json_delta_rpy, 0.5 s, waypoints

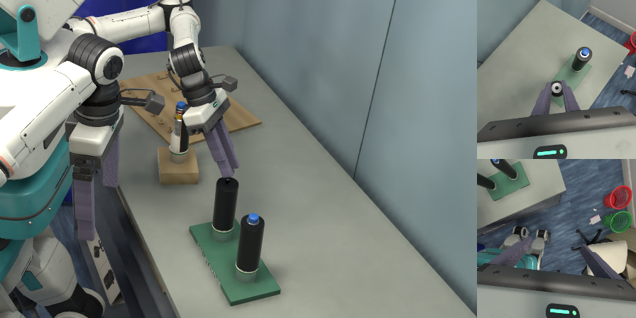R 300 -279 1152, 0 0 -100, 0 -100 0, 128. L 476 121 979, 44 -11 -89, -25 -97 0, 26. Base. Camera 557 -1138 1864, -4 83 -56, 99 12 10

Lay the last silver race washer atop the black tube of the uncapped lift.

{"right": {"position": {"x": 0.1, "y": 0.1, "z": -0.1}}, "left": {"position": {"x": -0.2, "y": 1.1, "z": -15.2}, "rotation": {"roll": 0.0, "pitch": 0.0, "yaw": 0.1}, "grip": 0.13}}
